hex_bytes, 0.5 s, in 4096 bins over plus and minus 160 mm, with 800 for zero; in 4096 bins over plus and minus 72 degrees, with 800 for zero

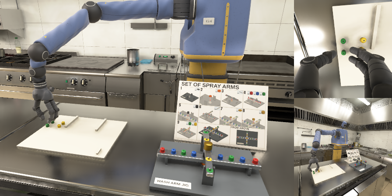R -549 506 1017, 0 100 0, 94 0 -33, 36, tips 0 -30 176, 15 29 178, -15 29 178. Base. Camera 565, 0 36 93, 100 0 0

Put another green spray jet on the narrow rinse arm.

7A27F68A6800800800D448008297FD8007AE7FC8007B2800800800800
